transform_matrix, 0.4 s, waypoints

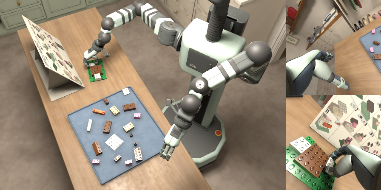R 276 -587 31, 1 2 -100, 73 -69 -1, 26, tips 13 19 104, 20 57 105, 5 58 105, -8 36 47. L 570 91 272, 0 0 -100, -100 0 0, 81, tips 13 10 103, 18 -89 104, 3 -89 105, -11 -90 102. Base. Camera 1022 268 1280, -48 -32 -82, -56 83 0
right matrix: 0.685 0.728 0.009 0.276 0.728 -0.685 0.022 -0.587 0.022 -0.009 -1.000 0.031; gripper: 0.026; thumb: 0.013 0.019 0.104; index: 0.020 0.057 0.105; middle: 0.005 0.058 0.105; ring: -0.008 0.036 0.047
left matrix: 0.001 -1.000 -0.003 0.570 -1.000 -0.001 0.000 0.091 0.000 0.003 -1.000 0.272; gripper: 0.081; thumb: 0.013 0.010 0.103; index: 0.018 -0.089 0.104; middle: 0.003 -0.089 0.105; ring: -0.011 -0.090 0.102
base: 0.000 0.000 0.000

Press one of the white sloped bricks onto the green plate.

right matrix: 0.686 0.728 0.008 0.272 0.727 -0.686 0.022 -0.588 0.021 -0.009 -1.000 0.020; gripper: 0.011; thumb: 0.015 0.042 0.096; index: 0.018 0.044 0.101; middle: 0.005 0.047 0.101; ring: -0.008 0.035 0.047
left matrix: 0.001 -1.000 -0.003 0.570 -1.000 -0.001 0.001 0.091 -0.001 0.003 -1.000 0.272
